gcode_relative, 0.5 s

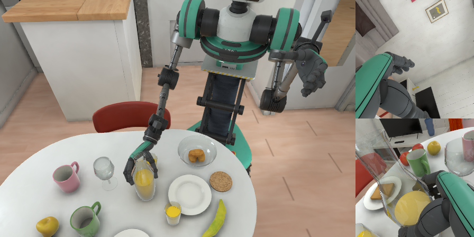R 733 -175 804, 67 50 -55, 60 -80 0, 73, tips 15 2 125, 21 90 126, 4 91 125, -12 89 122, -27 91 108. L 569 192 1251, 70 -70 15, -71 -70 5, 96, tips 15 12 123, 21 -106 124, 4 -106 125, -13 -107 122, -28 -104 102. Camera 1109 88 1546, -67 -23 -70, -33 95 0

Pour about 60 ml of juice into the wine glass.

T1 G91 G1 X0.0 Y0.0 Z0.0 A0.0 B0.0 C0.0 S55.8
T1 M100 (thumb) 2.0 24.1 -9.6
T1 M100 (index) -0.9 -12.9 -2.4
T1 M100 (middle) -0.3 -7.6 -2.0
T1 M100 (ring) -0.1 -3.1 0.0
